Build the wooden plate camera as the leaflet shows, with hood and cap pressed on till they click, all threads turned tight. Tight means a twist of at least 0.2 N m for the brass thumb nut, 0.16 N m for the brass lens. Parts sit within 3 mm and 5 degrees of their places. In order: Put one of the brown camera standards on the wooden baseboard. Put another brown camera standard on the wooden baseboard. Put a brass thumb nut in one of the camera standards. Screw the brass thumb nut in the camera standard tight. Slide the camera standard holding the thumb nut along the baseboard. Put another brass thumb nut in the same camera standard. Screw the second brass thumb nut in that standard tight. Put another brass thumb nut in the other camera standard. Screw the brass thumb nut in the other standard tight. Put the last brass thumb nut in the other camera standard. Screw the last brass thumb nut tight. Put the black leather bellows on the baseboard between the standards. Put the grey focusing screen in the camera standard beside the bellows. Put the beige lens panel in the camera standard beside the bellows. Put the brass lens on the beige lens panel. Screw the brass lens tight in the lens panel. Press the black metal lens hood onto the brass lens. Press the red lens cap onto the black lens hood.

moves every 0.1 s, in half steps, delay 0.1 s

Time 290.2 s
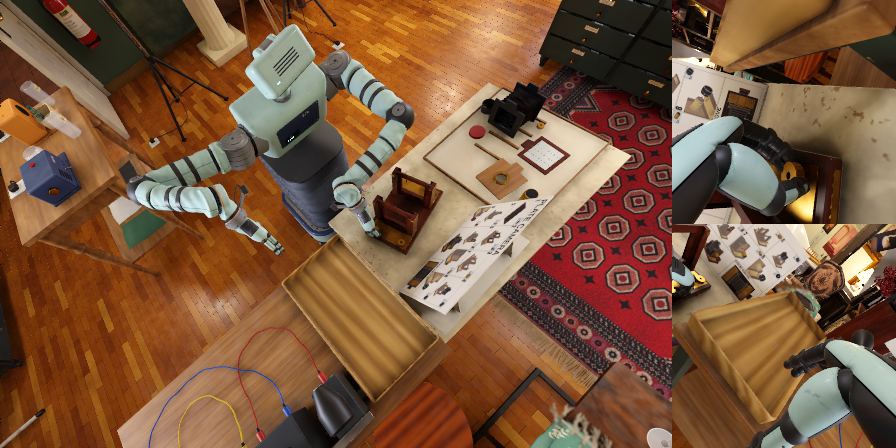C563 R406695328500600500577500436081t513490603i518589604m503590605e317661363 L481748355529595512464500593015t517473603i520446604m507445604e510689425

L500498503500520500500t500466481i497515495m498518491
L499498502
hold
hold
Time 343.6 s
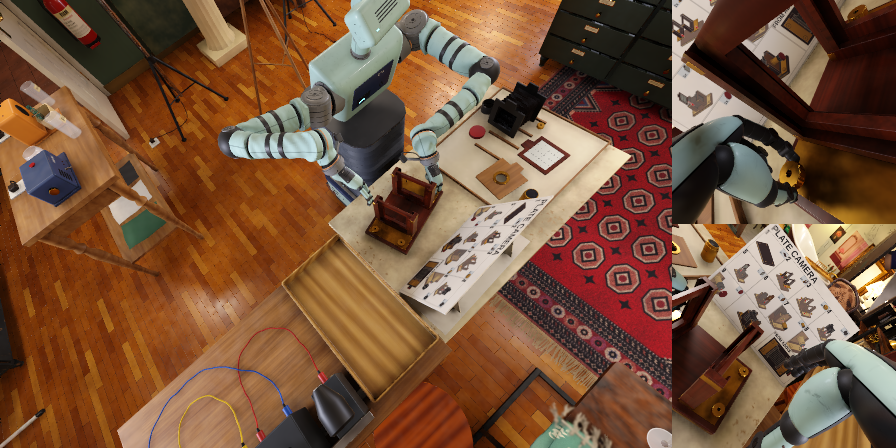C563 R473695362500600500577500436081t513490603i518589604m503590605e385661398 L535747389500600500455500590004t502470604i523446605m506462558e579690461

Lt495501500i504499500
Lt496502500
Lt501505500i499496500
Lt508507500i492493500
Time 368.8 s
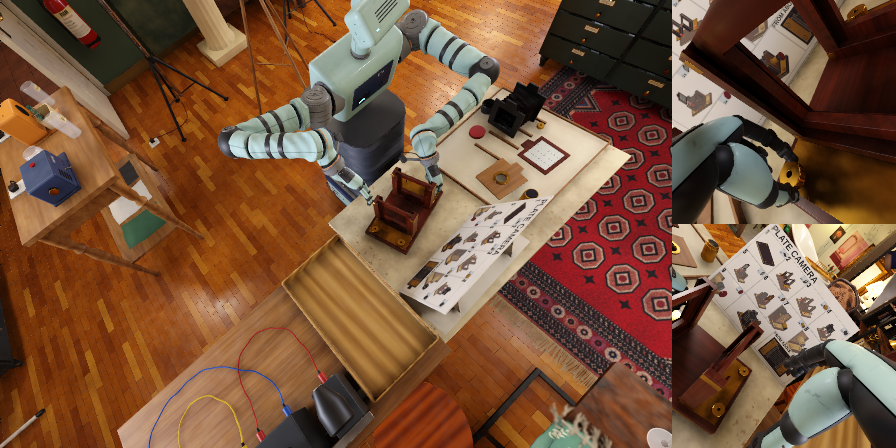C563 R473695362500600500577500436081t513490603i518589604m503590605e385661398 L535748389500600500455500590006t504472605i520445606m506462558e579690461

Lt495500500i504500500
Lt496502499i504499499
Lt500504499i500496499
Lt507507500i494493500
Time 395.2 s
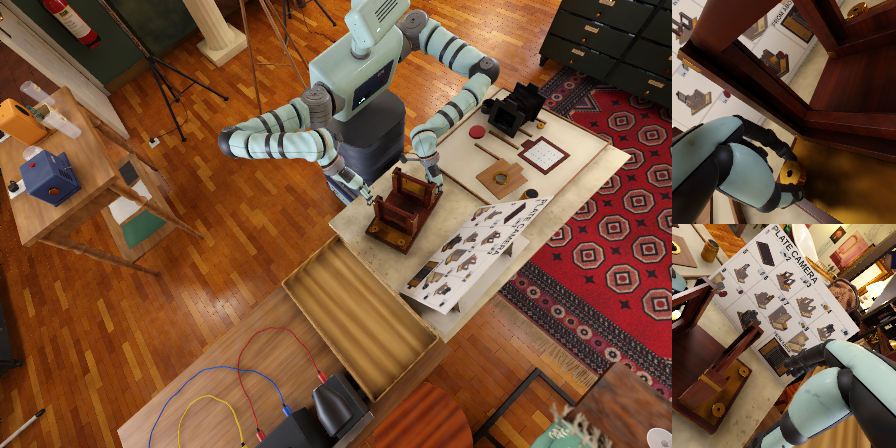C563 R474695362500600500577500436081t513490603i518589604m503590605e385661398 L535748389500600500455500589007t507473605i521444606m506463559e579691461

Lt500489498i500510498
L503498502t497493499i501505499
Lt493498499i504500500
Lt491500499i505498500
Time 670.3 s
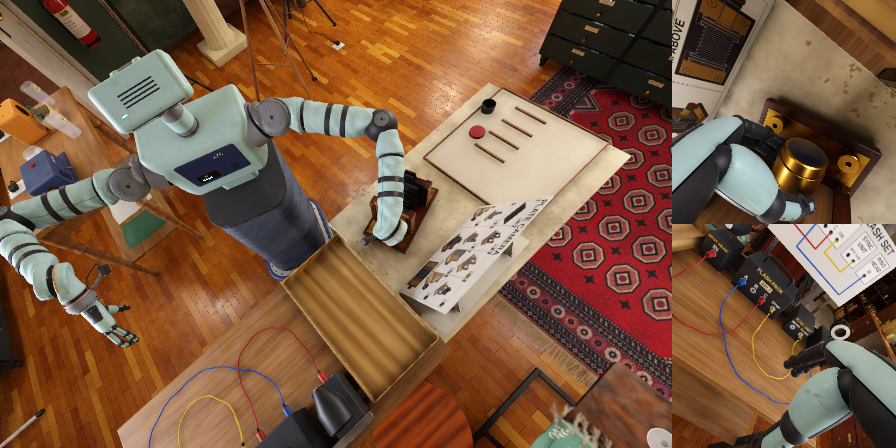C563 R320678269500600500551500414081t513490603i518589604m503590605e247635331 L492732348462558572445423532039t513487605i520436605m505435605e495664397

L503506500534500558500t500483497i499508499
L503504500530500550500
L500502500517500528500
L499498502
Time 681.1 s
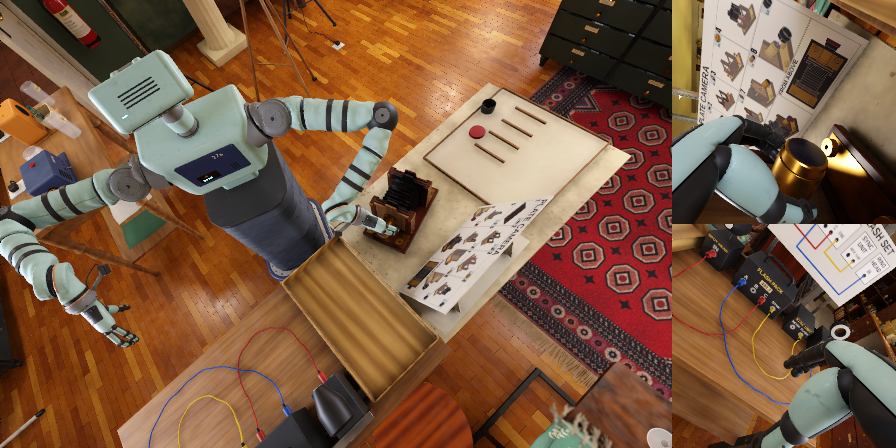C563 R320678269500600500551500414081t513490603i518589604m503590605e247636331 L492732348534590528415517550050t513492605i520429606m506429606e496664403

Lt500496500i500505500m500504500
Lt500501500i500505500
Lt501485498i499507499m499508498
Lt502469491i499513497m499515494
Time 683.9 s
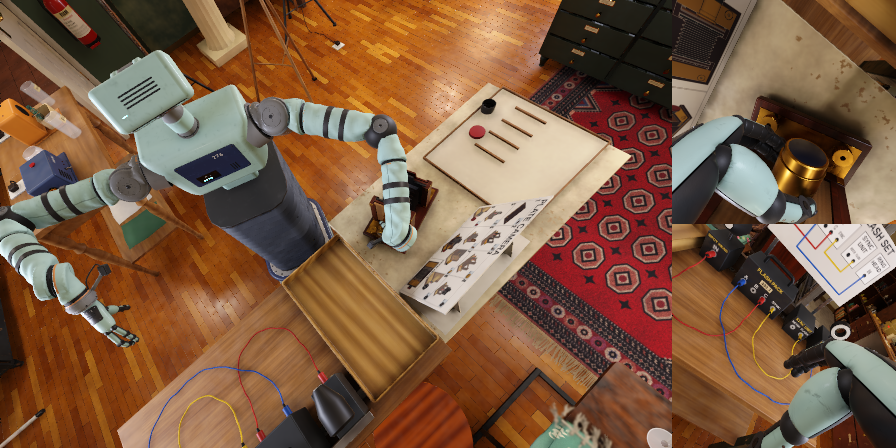C563 R320678269500600500551500414081t513490603i518589604m503590605e247635331 L493732347462559572444424533043t513489605i520434605m505434606e494664392

L490490507453500422500t500504500i500495500m500494500
L488492506453500422500t500503500m500496500
L488496506454502428500m500497499
L490498507458502433500
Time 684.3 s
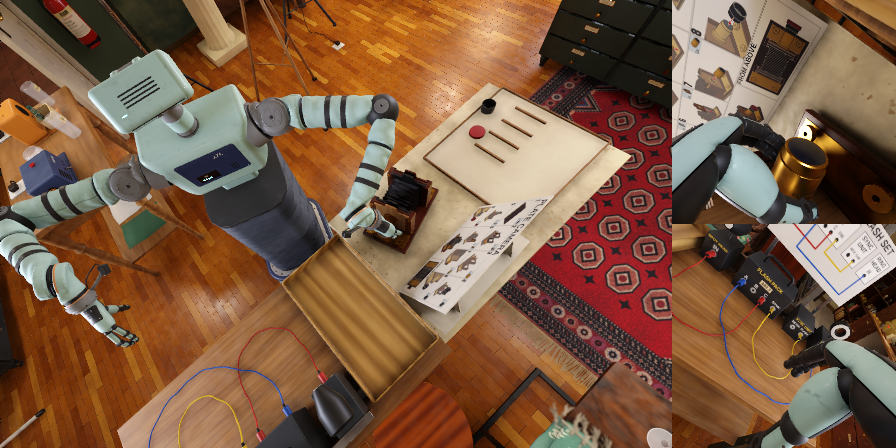C563 R320678269500600500551500414081t513490603i518589604m503590605e247636331 L492732348502587548416475549050t513492605i520430605m505429606e496658403

L491498506470500450500
L495498504485500476500
Lm501500500
hold
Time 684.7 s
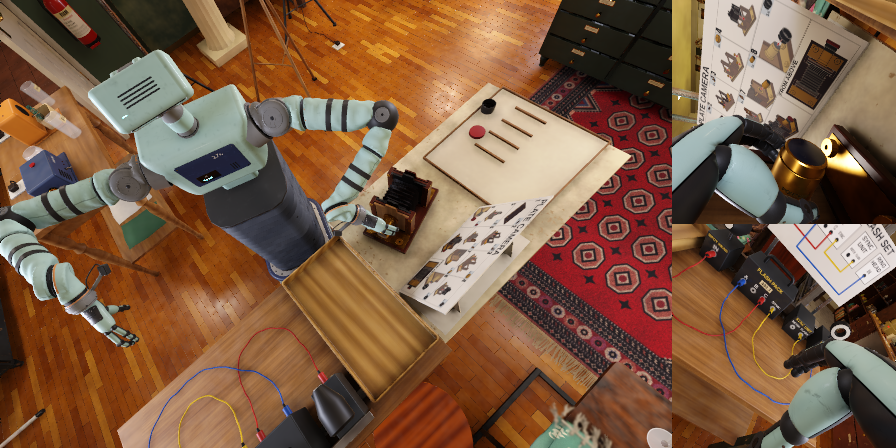C563 R320678269500600500551500414081t513490603i518589604m503590605e247636331 L492732348534590527415517550052t513493605i520429605m505428605e496663403

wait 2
Lt500497500i500502500m500503500
Lt500495500i500505500m500505500
hold
Lt500495500i500505500m500505500
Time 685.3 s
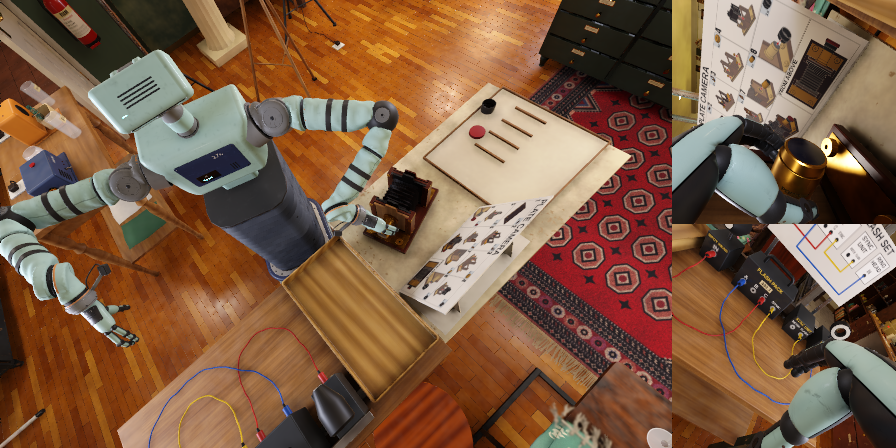C563 R320678269500600500551500414081t513490603i518589604m503590605e247635331 L492732348535590528415517550049t513492605i520430605m506430605e496663403

Lt500496500i500504500m500505500
Lt499500500i500501500m499500500
Lt501484497i499508499m499507498
Lt503469491i498515497m499514496
L502496501502500501500t504463487i498519495m500517494
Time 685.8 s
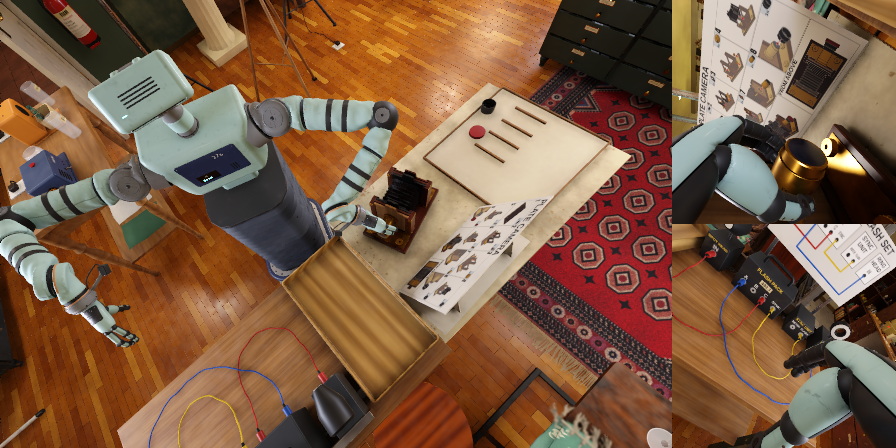C563 R320678269500600500551500414081t513490603i518589604m503590605e247635331 L492732348535590528415517550039t513486604i520435605m505435605e496663403

L503496500511500516500t503468490i499516496m500515495
L506496499520500533500t502471492m500515496
L507496498530500547500t501476494i499513498m500512498
L508498496534500558500t501481496i499509499m500509499
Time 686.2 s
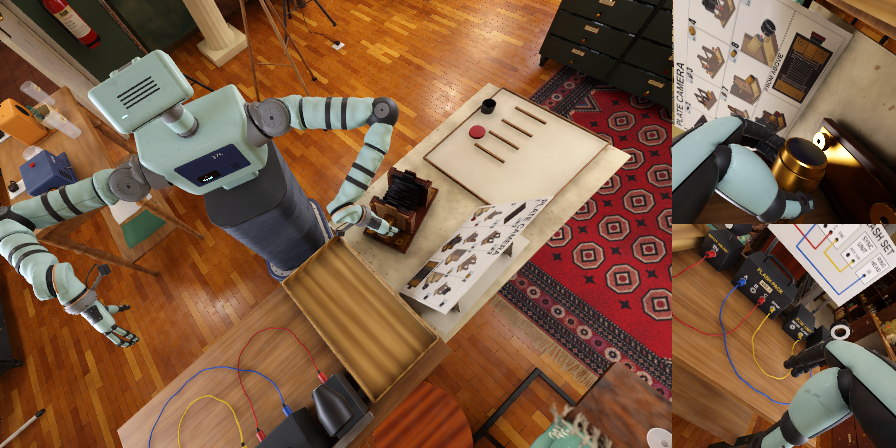C563 R320678269500600500551500414081t513490603i518589604m503590605e247635331 L492732348523590536414502551037t513486605i520436605m506436604e496660403

L509498494536500562500t500486497i499507499m499506499
L508500496536500565500t500490498i499506499m499505499
L508502496538500566500t500492499i499504499m500504499
L508504496539500564500t500493499m500503499
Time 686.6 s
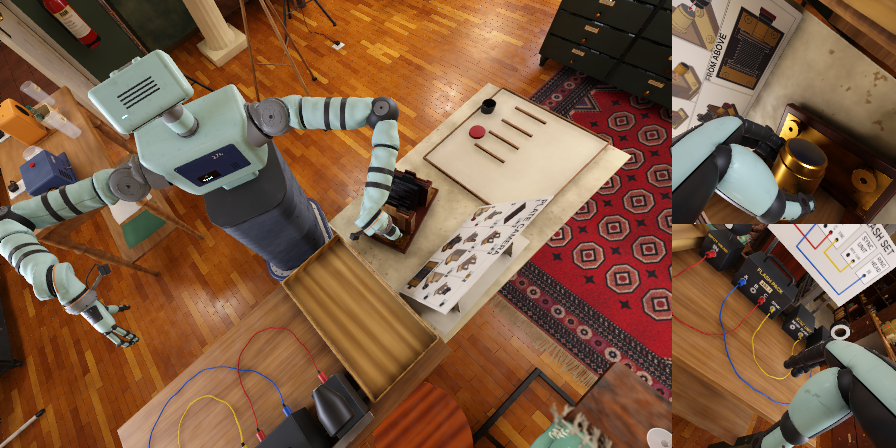C563 R320678269500600500551500414081t513490603i518589604m503590605e247636331 L492732348483579559425451544039t513487604i520435605m505435605e496658401

L507504498538500563500t500489498i500506499m500505499
L504504498536500562500t500482497i500508499m500507499
L504504498535500556500t500478496i499510499m500509498
L501504498530500547500t500478495i499511498m500510497
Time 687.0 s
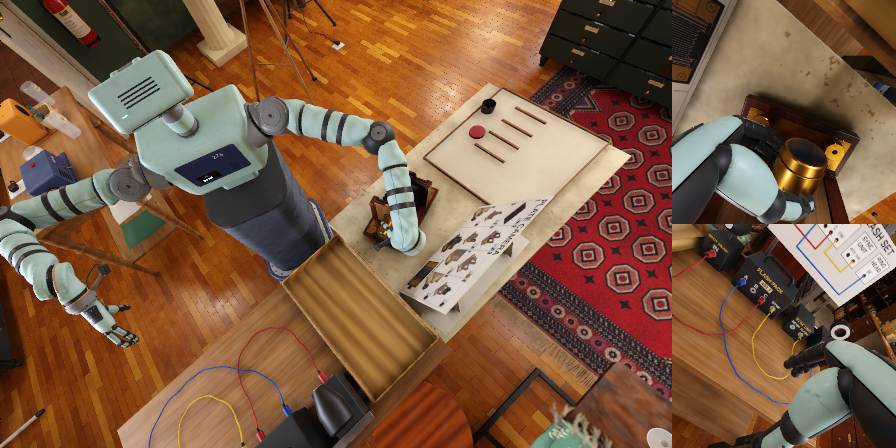C563 R320678269500600500551500414081t513490603i518589604m503590605e247635331 L493733348450537578466408521038t513487604i520436605m505436605e492666388

L500502500517502528500t500480495
Lt500482497i499510499m500509498
Lt500484497i499508499m500507498
Lt500485498
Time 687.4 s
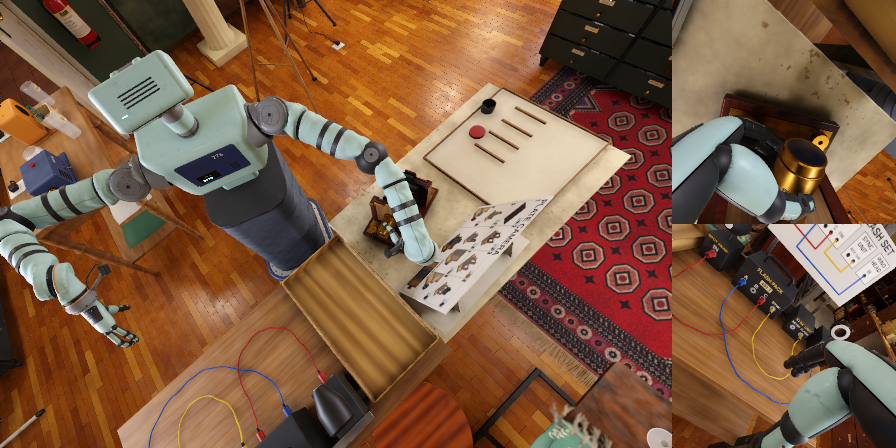C563 R320678269500600500551500414081t513490603i518589604m503590605e247635331 L493733347445519582483402511038t513487604i520436605m506436605e487672377

L499496502498500496500t500489498i499505499m500505499
L499494502489500482500t500496500i500502500m500502500
L498490503477500460500t500501500i500499500m500499500
L496488505464498441500m500499500
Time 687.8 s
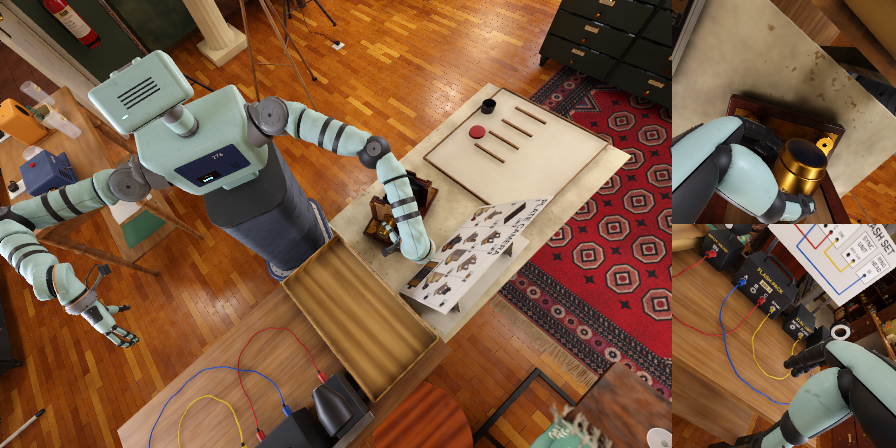C563 R320678269500600500551500414081t513490603i518589604m503590605e247635331 L493733347447525581477404514039t513487605i520435606m506435605e489670380

L495486506454498428500t500501500i500498500m500498500e533454592
L492486507452500424500t501501500i500497500m500498500
L490488507453500422500t501505500i500494500m500494500
L488492509453500422500t500504500m500496500
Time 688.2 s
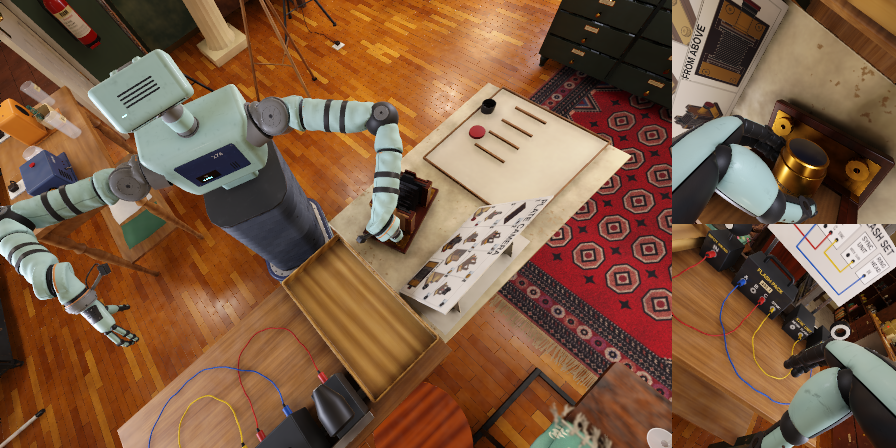C563 R320678269500600500551500414081t513490603i518589604m503590605e247635331 L493732348478575563429444542045t513490605i520433606m506433605e495660398

L488496509454502425500t500502500i500497500m500497500
L488496506456502429500
L489498504463500440500
L495498504478500463500
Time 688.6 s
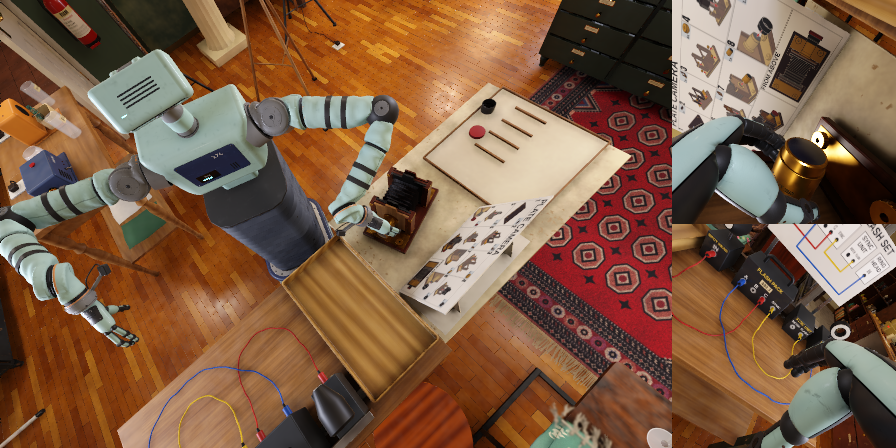C563 R320678269500600500551500414081t513490603i518589604m503590605e247636331 L492732348525591534414505551051t513493605i520429606m506429605e496659403

hold
hold
hold
L499498502500500500500
hold
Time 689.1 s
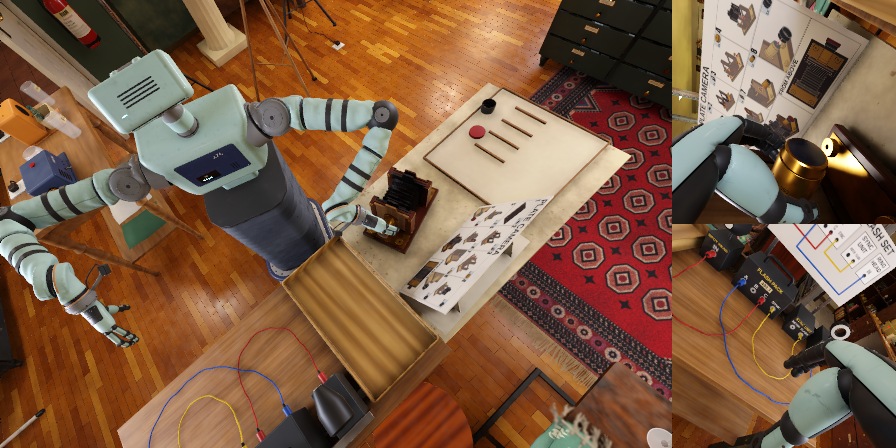C563 R320678269500600500551500414081t513490603i518589604m503590605e247635331 L492732348535589528415517550051t513493605i520429606m506429605e496662402

Lt499495500i500504500m500505500
hold
Lt500495500i500504500m500505500
Lt500496500i500505500m500504500
Lt500500499
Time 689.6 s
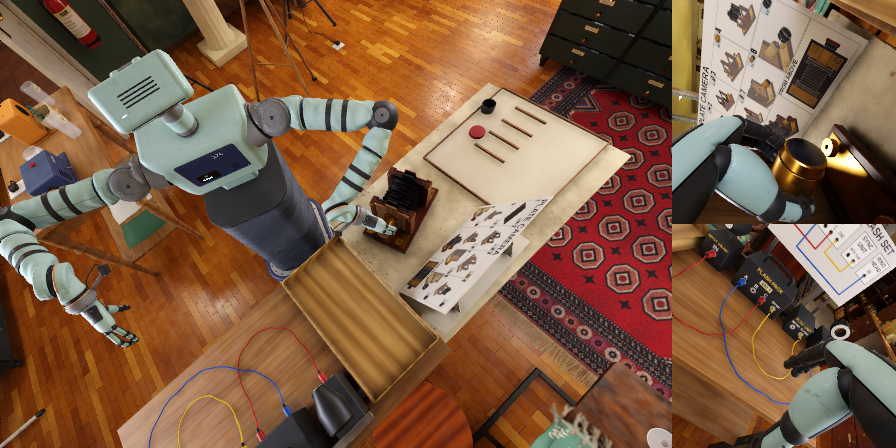C563 R320678269500600500551500414081t513490603i518589604m503590605e247635331 L492732348535589528415517550043t513489605i520433606m506434605e496662402

Lt501485498i499507499m499508498
Lt503469491i499513497m499515495
Lt504462487i498516496m499518494
L502496501506500509500t503467490i499514497m500515495
L504496501515500524500t503471492
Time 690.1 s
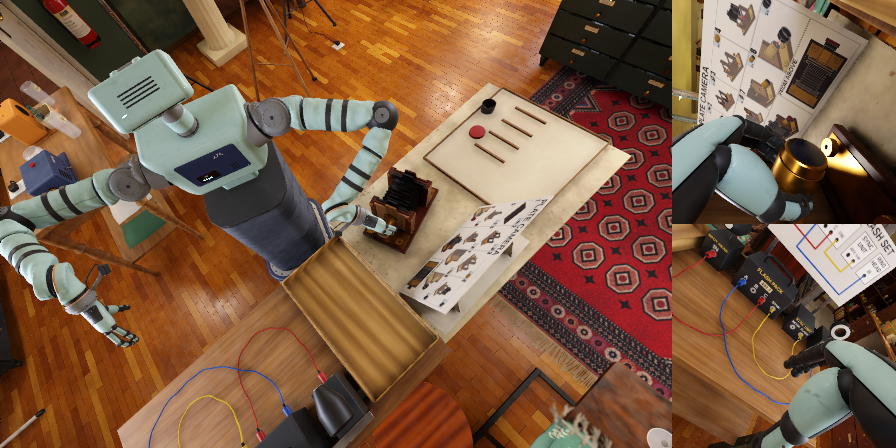C563 R320678269500600500551500414081t513490603i518589604m503590605e247635331 L492732348535589528415517550038t513486604i520436605m505436605e496662402

L507498498526500539500t502477494i499511498m500512497
L510498497532500554500t501482497i499508499m499509498
L510498497536500562500t500487498i499505499m499507499
L509500494538500566500t500490498i500504499m500506499
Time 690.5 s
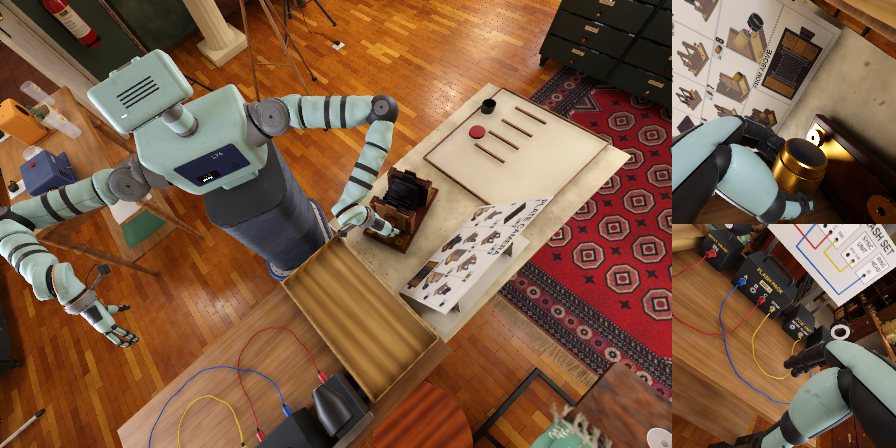C563 R320678269500600500551500414081t513490603i518589604m503590605e247635331 L492732348515590541414491551038t513486604i520436605m506436605e496657403

L508502496538500566500t500492499i500503500m500504500
L508502496538500563500t500492499i500502500
L507504498538500563500t500488499i500504500m500506499
L506504499538500563500t500483497i499507499m500508498
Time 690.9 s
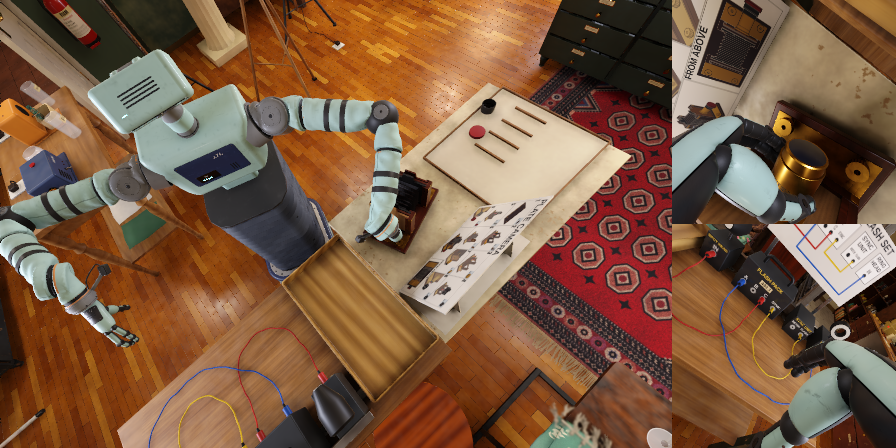C563 R320678269500600500551500414081t513490603i518589604m503590605e247635331 L493732348470567567436433538040t513488604i520435605m505435606e495659397

L504504498536500562500
L501506498534500555500
L501504498524502538500t499486498
L500500500510502517500i500506499
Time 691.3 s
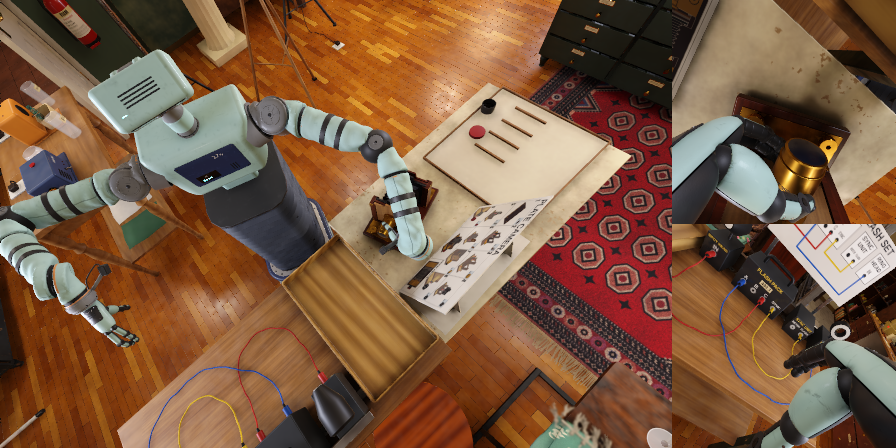C563 R320678269500600500551500414081t513490603i518589604m503590605e247635331 L493733347447526580475404515038t513487605i520436605m506435606e489669380

Lt499487498m500507498
hold
hold
L499494502488498479500t500494499i500503499m500504499
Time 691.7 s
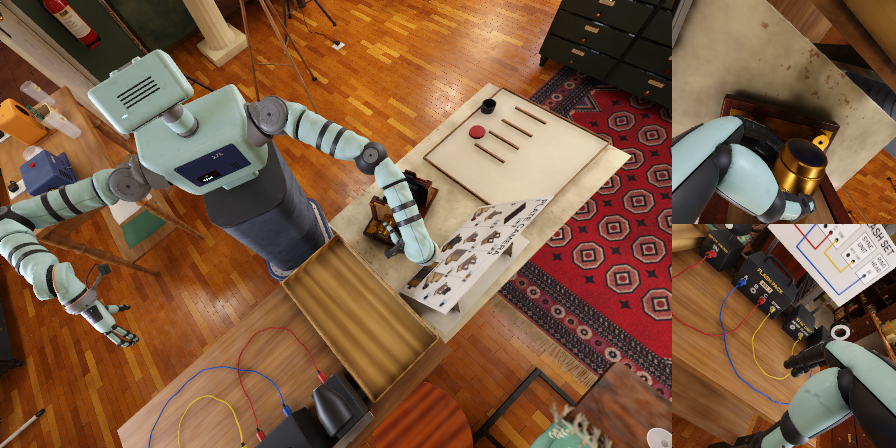C563 R320678269500600500551500414081t513490603i518589604m503590605e247635331 L493733347446519582483402511039t513487605i520436605m506436605e486672376

L498490503475498456500t500499500i499500500m499500500
L496488505463500440500t501500500i500499500m500499500
L495486506456500429500t501501500i500498500m500498500e533452590
L491486508452500424500t500501500i500497500m500497500e523460580
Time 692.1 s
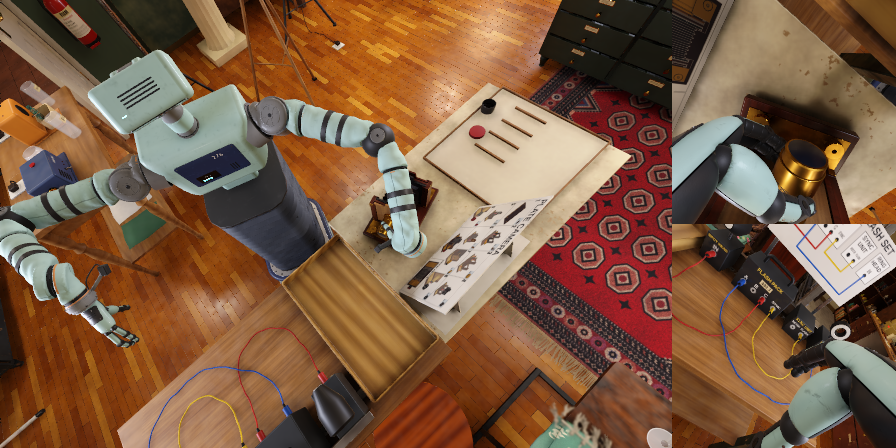C563 R320678269500600500551500414081t513490603i518589604m503590605e247635331 L493733347455546577456414526041t512489605i520435605m505435606e493664388

L490488507450500423500t500502500i500497500m500497500
L490492507453500422500t500504500i500495500m500495500
L490494507454500425500t500503500
L488496506456500429500
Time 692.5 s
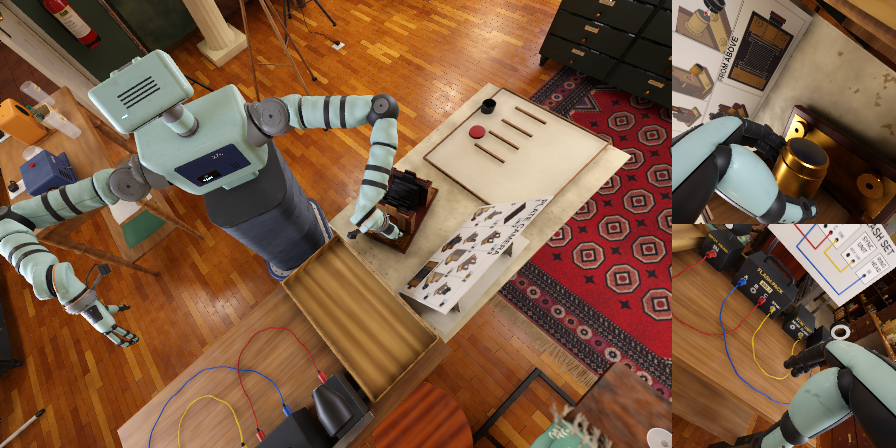C563 R320678269500600500551500414081t513490603i518589604m503590605e247636331 L493732348490582556421459546046t513490605i520432605m505432605e496656402

L490498507461500438500
L493498502478502463500
hold
L502498501500500497500
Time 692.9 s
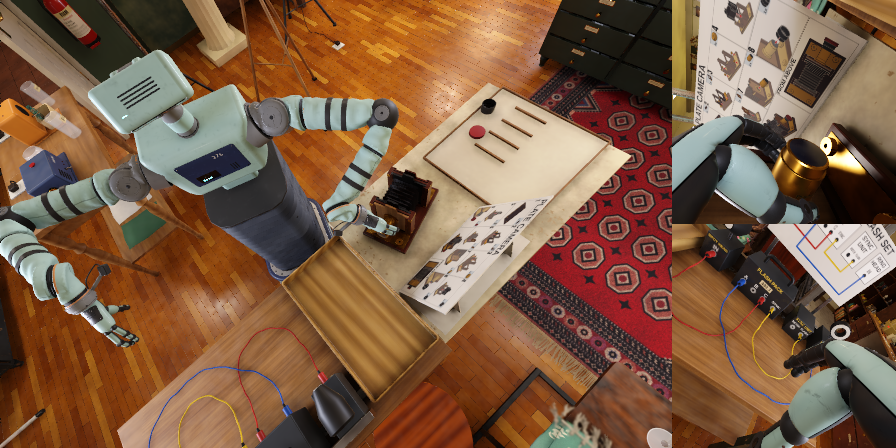C563 R320678269500600500551500414081t513490603i518589604m503590605e247636331 L492732348534590528415516550051t513493605i520429605m505429605e496661402

L500498503
hold
Lt500497500i500503500m500503500
Lt500495500i500505500m500505500
Lt500495500i500505500m500505500
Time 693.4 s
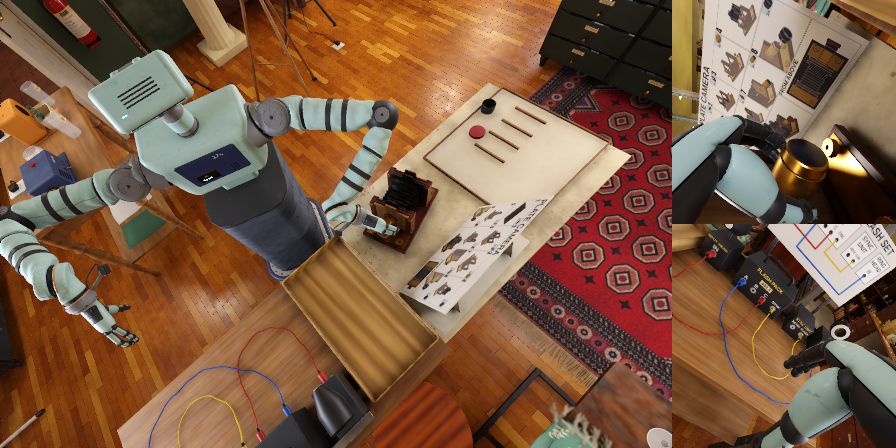C563 R320678269500600500551500414081t513490603i518589604m503590605e247635331 L492732348535590528415517550051t513492605i520429605m505429605e496662402

Lt500496500i500505500m500505500
Lt500501500i500501500m500501500
Lt501490499i500504500m500505499
Lt502474494i499511498m500511496
Lt504461487i498518496m499518494
L502498501502500501500t503465488i498516496m499516494
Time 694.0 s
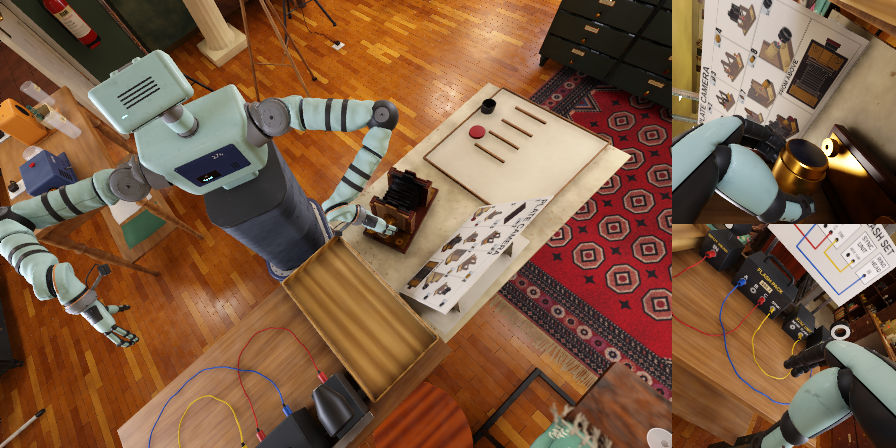C563 R320678269500600500551500414081t513490603i518589604m503590605e247636331 L492732348535589528415517550039t513487604i520436605m506436605e496662402

L503498500511500516500t503468490i498516496m499516495
L506498499520500533500t502474493i499513498m500513497
L508498499530500547500t501480496i500510499m500510498
L510498497536500559500t501485497i500507499m500508499
